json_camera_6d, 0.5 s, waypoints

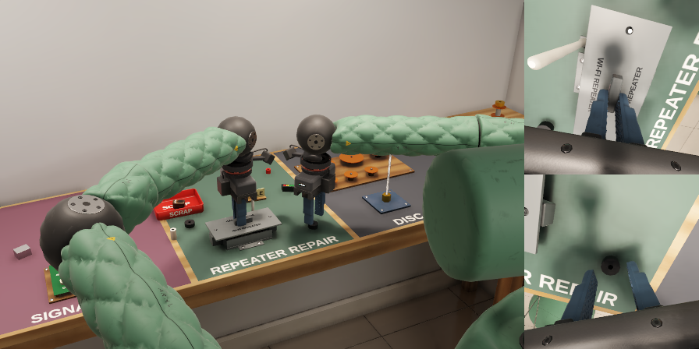R 123 95 1396, 2 88 47, 58 -39 72, 38. L -52 102 1364, 2 88 47, 39 43 -82, 11. Camera 1560, -2 -88 -47
{"right": {"position": [0.123, 0.095, 1.396], "rotation": [-0.817, -0.258, 0.515, 0.576, -0.391, 0.718], "gripper": 0.038}, "left": {"position": [-0.052, 0.102, 1.364], "rotation": [0.919, -0.202, 0.338, 0.393, 0.425, -0.815], "gripper": 0.011}}

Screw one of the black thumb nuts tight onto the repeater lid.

{"right": {"position": [0.123, 0.095, 1.396], "rotation": [-0.817, -0.258, 0.515, 0.576, -0.390, 0.718], "gripper": 0.038}, "left": {"position": [-0.052, 0.107, 1.367], "rotation": [0.919, -0.202, 0.339, 0.394, 0.425, -0.815], "gripper": 0.000}}
